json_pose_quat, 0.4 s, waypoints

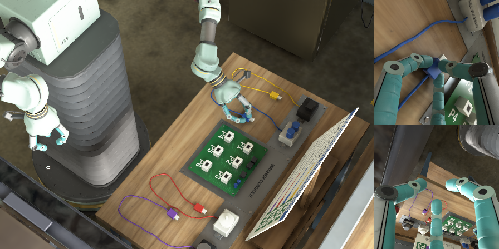R 364 -373 283, 0 0 -100, 0 100 0, 34, tips 0 -26 147, 21 12 147, -21 12 147. L 695 171 20, 73 0 -68, 68 1 73, 14, tips 0 11 143, 16 -6 145, -16 -5 145. Base. Camera 1202 -817 1701, -33 42 -84, 81 58 -2
{"right": {"position": [0.364, -0.373, 0.283], "rotation": [0.001, 0.000, -1.000, -0.001], "gripper": 0.034, "thumb": [0.000, -0.026, 0.147], "index": [0.021, 0.012, 0.147], "middle": [-0.021, 0.012, 0.147]}, "left": {"position": [0.695, 0.171, 0.020], "rotation": [0.283, 0.644, 0.652, 0.282], "gripper": 0.014, "thumb": [0.000, 0.011, 0.143], "index": [0.016, -0.006, 0.145], "middle": [-0.016, -0.005, 0.145]}, "base": [0.000, 0.000, 0.000]}

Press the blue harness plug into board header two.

{"right": {"position": [0.363, -0.373, 0.283]}, "left": {"position": [0.695, 0.171, 0.019], "gripper": 0.000, "thumb": [0.000, -0.001, 0.136], "index": [-0.012, 0.005, 0.126], "middle": [0.013, 0.006, 0.125]}}
